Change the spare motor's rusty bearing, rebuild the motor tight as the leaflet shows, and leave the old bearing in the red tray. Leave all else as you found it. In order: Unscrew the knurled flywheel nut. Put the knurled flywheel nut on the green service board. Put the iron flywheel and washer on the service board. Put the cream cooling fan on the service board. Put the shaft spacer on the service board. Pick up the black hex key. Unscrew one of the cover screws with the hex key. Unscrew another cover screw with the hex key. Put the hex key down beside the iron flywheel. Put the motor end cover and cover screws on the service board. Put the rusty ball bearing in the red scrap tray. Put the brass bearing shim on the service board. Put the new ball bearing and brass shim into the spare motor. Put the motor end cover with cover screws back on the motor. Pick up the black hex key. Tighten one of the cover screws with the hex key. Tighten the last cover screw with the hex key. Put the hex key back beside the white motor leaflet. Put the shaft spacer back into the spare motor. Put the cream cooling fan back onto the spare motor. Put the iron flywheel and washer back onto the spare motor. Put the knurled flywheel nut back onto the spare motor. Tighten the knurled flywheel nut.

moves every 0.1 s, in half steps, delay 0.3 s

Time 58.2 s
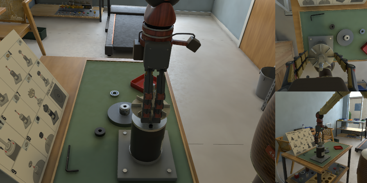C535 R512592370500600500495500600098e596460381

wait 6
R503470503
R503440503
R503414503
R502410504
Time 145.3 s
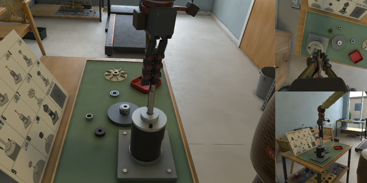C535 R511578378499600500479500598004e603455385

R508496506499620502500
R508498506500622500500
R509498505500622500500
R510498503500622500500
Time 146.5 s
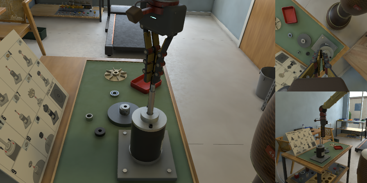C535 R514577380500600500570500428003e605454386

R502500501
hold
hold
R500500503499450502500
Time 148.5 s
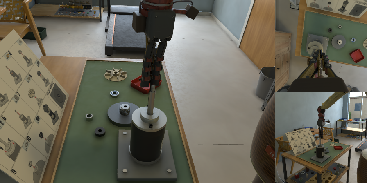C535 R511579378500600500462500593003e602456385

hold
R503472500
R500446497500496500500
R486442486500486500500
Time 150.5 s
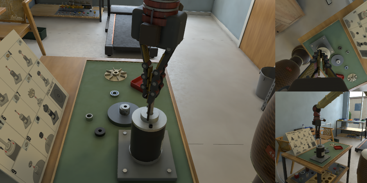C535 R511576360500600500411500546003e602456378

R510506498
R516514493
R513516493
R505512497
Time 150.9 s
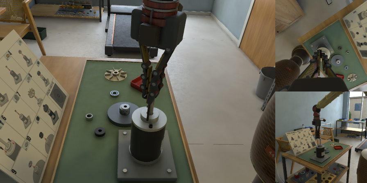C535 R511577360500600500411500546003e602456378

R502506501
R500502503
hold
hold
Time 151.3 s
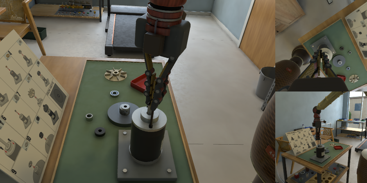C535 R513580359500600501411500546003e602457378

R504500501499456502500
R508500499499410502500
R510500500499388502500
R509500502500386500500
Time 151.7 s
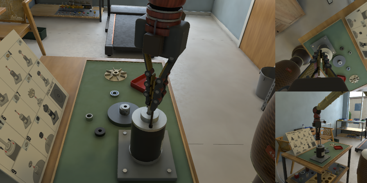C535 R513580359500600500410500543003e601457378

R510500503500386500500
R509498505500396500500
R506492502499450502500
R502488501500514500500
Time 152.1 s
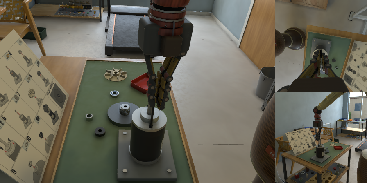C535 R514580359500600500403500475003e602456378

R498486499500568500500
R496490499500602500500
R493496499500618500500
R492496501500622500500
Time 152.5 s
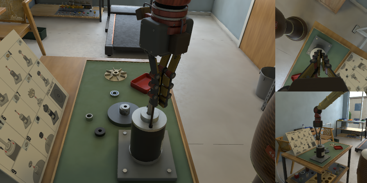C535 R515580359500600500419500442004e604456378

R493496505499622502500
R495496506499622502500
R497498507497622500500
R497498507498620499500
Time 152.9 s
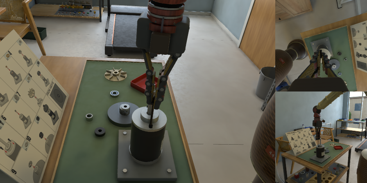C535 R513579359500600500402500519003e602456378

R498496509500620500500
R500496510500622500500
R501496511500622500500
R504498511500622500500
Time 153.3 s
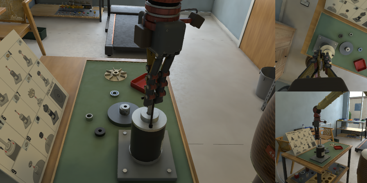C535 R512579360500600500454500589003e602456378

R507498511499622502500
R508498509499610502500
R505502504500556500500
R502508501500498500500
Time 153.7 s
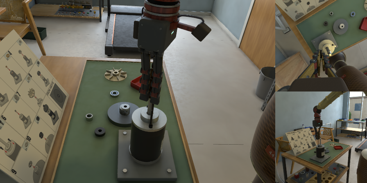C535 R512579362500600500550500586003e601456379

R500508500500482500500
hold
hold
R502496501
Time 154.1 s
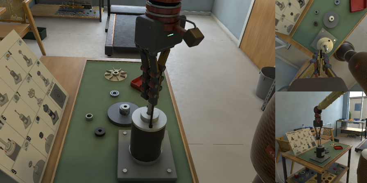C535 R512579362500600500575500566003e602456379

R502488501500494500500
R500486500500470500500
R501490498500444500500
R503494497500432500500
R500496497500434500500
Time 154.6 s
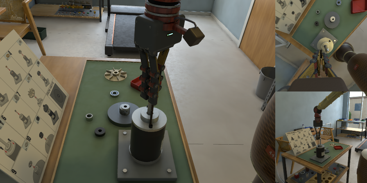C535 R512579362500600500572500569003e602456379

R498500499500458500500
R500506500
hold
R503500503499500502500
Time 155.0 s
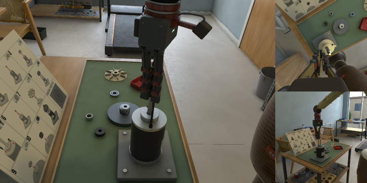C535 R512578361500600500535500594003e602456379

hold
hold
R502494501
R502494501500506500500
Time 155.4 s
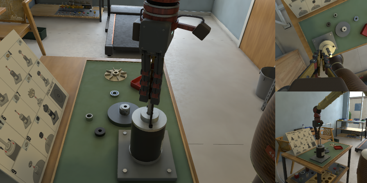C535 R511579361500600500529500596003e601456379

R503496503500538500500
R505496507500572500500
R507496508500588500500
R507498508500576500500
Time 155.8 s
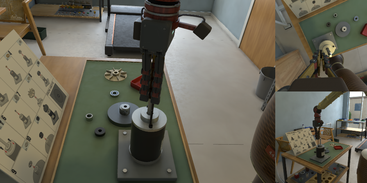C535 R512579361500600500530500595003e602456379

R503500503500506500500
R498502496500432500500
R498502493500396500500
R498500493500390500500
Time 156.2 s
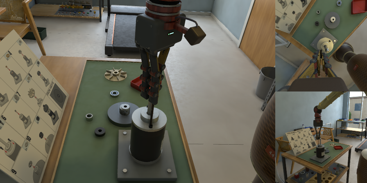C535 R512579362500600500576500565003e602456379

R501500493500388500500
R502500494500388500500
R505500494500388500500
R507502495500388500500
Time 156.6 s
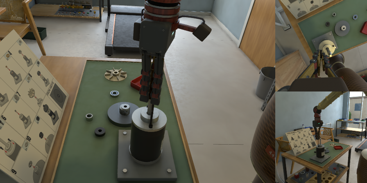C535 R512579361500600500533500595003e601457379

R507502495500388500500
R508502496500388500500
R510502498500388500500
R511502499502388501500
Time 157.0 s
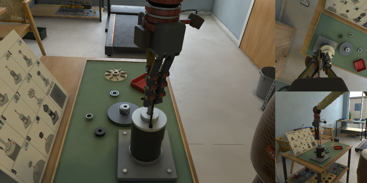C535 R512579360500600500453500588003e601457378

R512502502502388501500
R510504503503388500500
R511504506501388498500
R511504506501398498500
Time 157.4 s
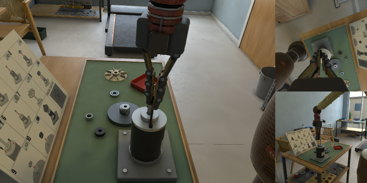C535 R513579359499600500401500515003e602456378

R506506505
R503508503500494500500
R503510503500512500500
hold
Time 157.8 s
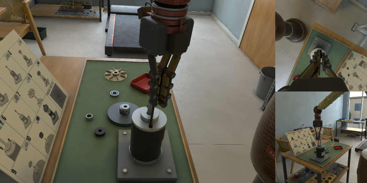C535 R515579359500600500420500440003e603456378

hold
R503502503
R503494503501508498500
R499492502500544500500
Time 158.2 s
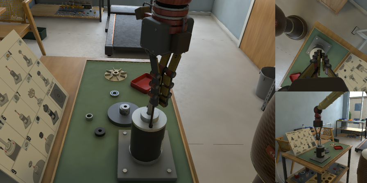C535 R515579359499600500421499439003e603456378

R496492499500584500500
R496494499500604500500
R494496501500608500500
R495496503499608502500
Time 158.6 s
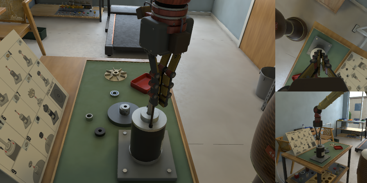C535 R515579359500600500414500449003e604455378

R496498505499608502500
R496498505498608499500
R495496506498608499500
R497496507500608500500
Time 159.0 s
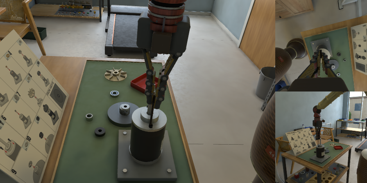C535 R513579359500600500403500525003e603456378

R498498509500608500500
R501498508500608500500
R502496510499608502500
R502496510499608502500
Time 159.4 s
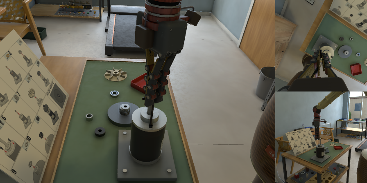C535 R512579360500600500450500587003e602456378

R504496511500608500500
R505498509498608499500
R505498507500594500500
R503500503500518500500
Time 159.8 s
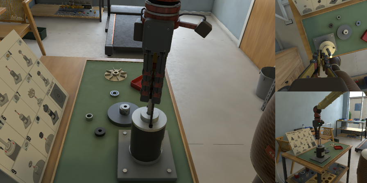C535 R512579361499600500527500596003e602456379

R500500497500436500500
R499500494500396500500
R498498493500390500500
R501498493500390500500
